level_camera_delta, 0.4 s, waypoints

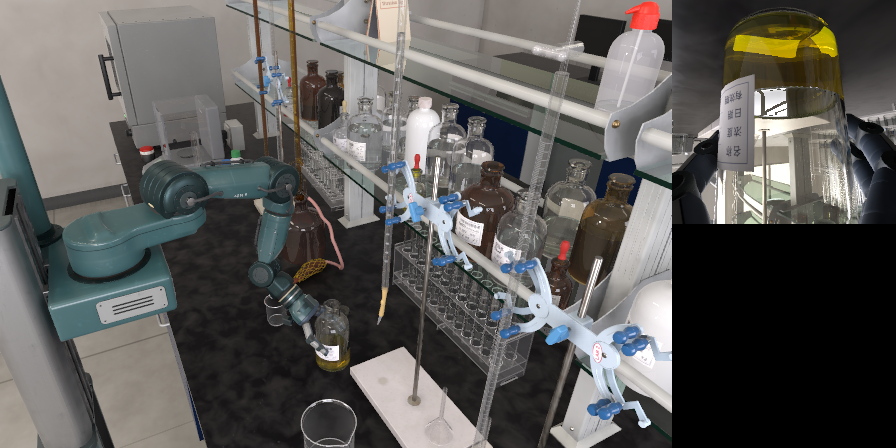R -17 842 906, 70 62 -35, 45 0 89, 76, tips 0 -46 123, 10 46 123, -10 43 123. Camera 917, -1 50 86, 100 1 0

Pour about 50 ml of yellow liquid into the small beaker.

R500496500500500500484t500540492i500467497m500468496
